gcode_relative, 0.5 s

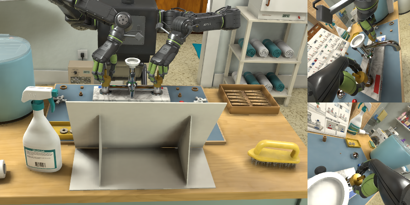R 492 -95 102, 1 0 -100, 67 -74 1, 33, tips 14 23 124, 23 71 125, 7 71 125, -10 43 56, -22 42 51. L 492 107 102, 0 -1 -100, -67 74 -1, 32, tips 15 -23 124, 24 -70 125, 5 -70 126, -10 -43 56, -22 -42 51. Base. Camera 1774 -72 744, -86 11 -50, 9 99 7

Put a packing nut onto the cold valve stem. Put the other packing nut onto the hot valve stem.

T1 G91 G1 X0.1 Y0.0 Z0.4 A-0.2 B0.1 C40.8 S40.9
T1 M100 (thumb) -0.8 -8.2 1.0
T1 M100 (index) 0.3 6.1 0.5
T1 M100 (middle) 0.0 5.7 0.7
T2 G91 G1 X-0.4 Y0.5 Z-0.2 A0.0 B0.2 C40.7 S40.3
T2 M100 (thumb) -0.4 9.2 1.1
T2 M100 (index) -0.1 -6.0 0.6
T2 M100 (middle) 0.0 -6.0 1.1
